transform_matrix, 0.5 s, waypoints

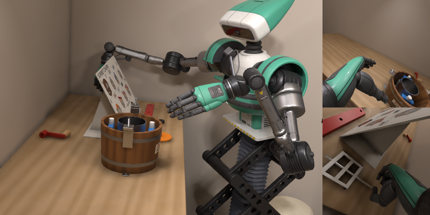R 495 -604 62, 1 -33 -94, 37 88 -30, 11, tips 17 28 107, 17 66 108, 6 43 74, -10 40 66, -21 39 60. L 488 330 280, 36 -68 -63, -91 -42 -6, 96, tips 15 12 123, 21 -106 124, 4 -106 125, -13 -107 122, -28 -104 102. Base. Camera 1021 1459 645, -36 -89 -29, -93 35 8
right matrix: -0.927 0.374 0.006 0.495 0.352 0.876 -0.329 -0.604 -0.129 -0.303 -0.944 0.062; gripper: 0.011; thumb: 0.017 0.028 0.107; index: 0.017 0.066 0.108; middle: 0.006 0.043 0.074; ring: -0.010 0.040 0.066; little: -0.021 0.039 0.060
left matrix: 0.223 -0.905 0.362 0.488 -0.597 -0.420 -0.683 0.330 0.771 -0.064 -0.634 0.280; gripper: 0.096; thumb: 0.015 0.012 0.123; index: 0.021 -0.106 0.124; middle: 0.004 -0.106 0.125; ring: -0.013 -0.107 0.122; little: -0.028 -0.104 0.102
base: 0.000 0.000 0.000

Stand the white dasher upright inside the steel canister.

right matrix: -0.932 0.362 -0.006 0.485 0.343 0.877 -0.336 -0.606 -0.117 -0.315 -0.942 0.041; index: 0.017 0.065 0.108; little: -0.021 0.039 0.059
left matrix: 0.224 -0.905 0.362 0.489 -0.597 -0.421 -0.683 0.330 0.771 -0.063 -0.634 0.280
